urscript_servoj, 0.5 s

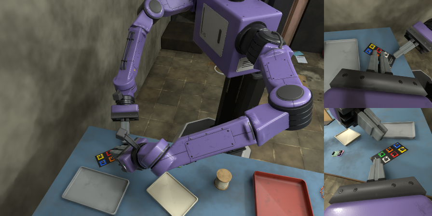R joints 96 -15 46 55 47 -17 79, 570 262 19, 24 84 -48, 96 -27 0, 0. L joints 102 69 59 83 142 50 -92, 610 334 57, 46 -67 -58, -83 -56 0, 9. Torso joints 655. Camera 626 795 675, -24 -68 -69, -94 33 1
servoj([1.6814, -0.2703, 0.8002, 0.9605, 0.8135, -0.2966, 1.3771]) # right
rq_move(255) # right
servoj([1.7854, 1.2019, 1.0271, 1.4405, 2.4758, 0.8676, -1.6058]) # left
rq_move(231) # left
set_torso([0.655])

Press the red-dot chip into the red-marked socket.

servoj([1.6796, -0.2812, 0.7850, 0.9488, 0.8143, -0.3051, 1.3941]) # right
servoj([1.6362, 0.8930, 1.0929, 0.9910, 2.4874, 1.3867, -2.0963]) # left
rq_move(255) # left
